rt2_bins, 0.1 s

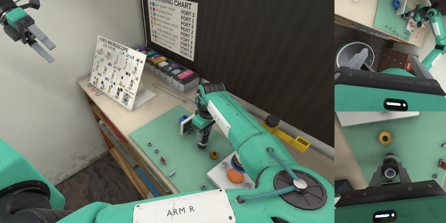R 593 -343 90, 0 0 -100, -95 32 0, 37. L 405 145 406, 13 -64 -76, -17 -77 62, 110. Camera 132 -470 651, 62 40 -68, 52 -85 -3

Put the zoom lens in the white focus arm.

0 128 128 135 128 128 128 254 128 128 128 128 128 128 0
